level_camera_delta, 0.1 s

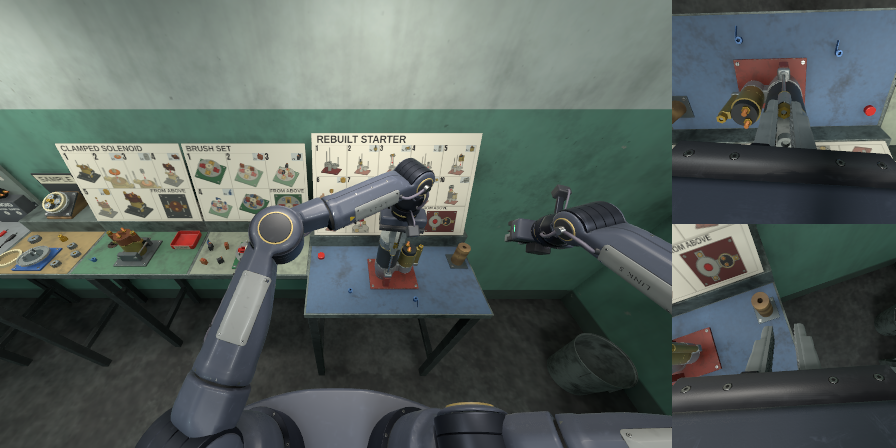R 474 488 429, 15 82 56, 97 0 -26, 21. L 167 533 450, 0 100 0, -99 0 12, 12. Base. Head 0 45. Camera 749, 0 71 71, 100 0 0

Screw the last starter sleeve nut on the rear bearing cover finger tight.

R500500500 L500500501500531500488 B500500500
